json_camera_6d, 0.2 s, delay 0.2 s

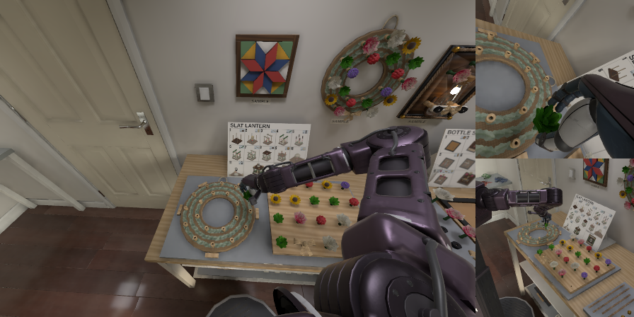R 42 139 628, 0 72 69, -59 -56 59, 39, tips 13 13 105, 20 65 106, 5 65 105, -8 35 49, -18 34 45. Base. Head -26 44. Camera 706, 0 -72 -70
{"arm": {"position": [0.042, 0.139, 0.628], "rotation": [-0.810, 0.409, -0.421, -0.587, -0.559, 0.585], "gripper": 0.039, "thumb": [0.013, 0.013, 0.105], "index": [0.020, 0.065, 0.106], "middle": [0.005, 0.065, 0.105], "ring": [-0.008, 0.035, 0.049], "little": [-0.018, 0.034, 0.045]}, "base": [0.000, 0.000, 0.000], "head": [-0.452, 0.768]}

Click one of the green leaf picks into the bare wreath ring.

{"arm": {"position": [-0.064, 0.114, 0.653], "rotation": [-0.810, 0.407, -0.422, -0.587, -0.564, 0.581], "gripper": 0.024, "thumb": [0.014, 0.020, 0.104], "index": [0.020, 0.062, 0.105], "middle": [0.005, 0.062, 0.104], "ring": [-0.008, 0.035, 0.049], "little": [-0.018, 0.034, 0.045]}, "base": [0.000, 0.000, 0.000], "head": [-0.451, 0.768]}
